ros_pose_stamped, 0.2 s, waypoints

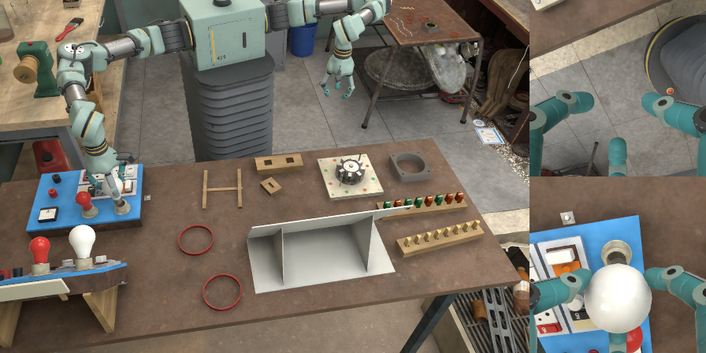R 498 -534 965, 0 1 -100, 59 -81 -1, 53, tips 0 -34 146, 30 17 146, -30 17 146. L 393 291 1005, -1 1 -100, -10 -100 -1, 50, tips 0 33 147, 29 -16 147, -28 -16 146. Base. Camera 1442 -453 1903, -62 28 -73, 40 92 1
right_pose: {position: {x: 0.4982, y: -0.5339, z: 0.9652}, orientation: {x: -0.951, y: -0.310, z: -0.003, w: 0.004}}
right_gripper: {position: 0.0527}
right_thumb: {thumb_x: 0.0000, thumb_y: -0.0338, thumb_z: 0.1462}
right_index: {index_x: 0.0299, index_y: 0.0171, index_z: 0.1460}
right_middle: {middle_x: -0.0301, middle_y: 0.0175, middle_z: 0.1458}
left_pose: {position: {x: 0.3927, y: 0.2908, z: 1.0052}, orientation: {x: -0.999, y: 0.049, z: 0.007, w: 0.005}}
left_gripper: {position: 0.0497}
left_thumb: {thumb_x: 0.0000, thumb_y: 0.0330, thumb_z: 0.1468}
left_index: {index_x: 0.0286, index_y: -0.0165, index_z: 0.1470}
left_middle: {middle_x: -0.0282, middle_y: -0.0163, middle_z: 0.1463}
base: {forward: 0.0000, left: 0.0000, turn_left: 0.000}

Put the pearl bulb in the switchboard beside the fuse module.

right_pose: {position: {x: 0.4986, y: -0.5339, z: 0.9636}, orientation: {x: -0.951, y: -0.310, z: -0.004, w: 0.003}}
right_gripper: {position: 0.0378}
right_thumb: {thumb_x: 0.0000, thumb_y: -0.0236, thumb_z: 0.1433}
right_index: {index_x: 0.0169, index_y: 0.0097, index_z: 0.1416}
right_middle: {middle_x: -0.0166, middle_y: 0.0103, middle_z: 0.1418}
left_pose: {position: {x: 0.3924, y: 0.2909, z: 1.0054}, orientation: {x: -0.999, y: 0.049, z: 0.007, w: 0.005}}
left_gripper: {position: 0.0494}
left_thumb: {thumb_x: 0.0000, thumb_y: 0.0328, thumb_z: 0.1470}
left_index: {index_x: 0.0280, index_y: -0.0160, index_z: 0.1468}
left_middle: {middle_x: -0.0280, middle_y: -0.0162, middle_z: 0.1469}
base: {forward: -0.0001, left: -0.0002, turn_left: 0.000}
